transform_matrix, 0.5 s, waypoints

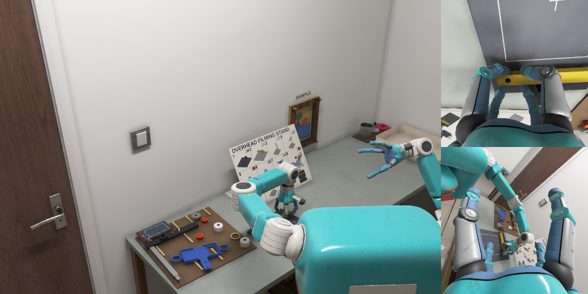R 391 -106 404, -28 96 -7, 96 28 1, 126, tips 0 -73 123, 72 0 123, 0 72 123, -72 0 123. L 562 172 47, 0 1 -100, -100 9 0, 30, tips 0 22 122, 20 0 122, 0 -22 122, -19 0 123. Base. Camera -1064 450 1253, 88 0 -47, -1 -100 -3
right matrix: -0.028 0.959 -0.282 0.391 0.064 0.283 0.957 -0.106 0.998 0.008 -0.069 0.404; gripper: 0.126; thumb: 0.000 -0.073 0.123; index: 0.072 0.000 0.123; middle: 0.000 0.072 0.123; ring: -0.072 0.000 0.123
left matrix: -0.093 -0.996 0.002 0.562 -0.996 0.093 0.006 0.172 -0.006 -0.001 -1.000 0.047; gripper: 0.030; thumb: 0.000 0.022 0.122; index: 0.020 0.000 0.122; middle: 0.000 -0.022 0.122; ring: -0.019 0.000 0.123
base: 0.000 0.000 0.000

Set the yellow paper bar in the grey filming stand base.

right matrix: -0.029 0.959 -0.282 0.391 0.064 0.283 0.957 -0.106 0.998 0.009 -0.070 0.405
left matrix: -0.095 -0.996 0.000 0.562 -0.995 0.095 0.007 0.172 -0.007 0.000 -1.000 0.027; gripper: 0.015; thumb: 0.000 -0.008 0.103; index: -0.022 -0.002 0.086; middle: 0.000 0.021 0.081; ring: 0.023 -0.002 0.084
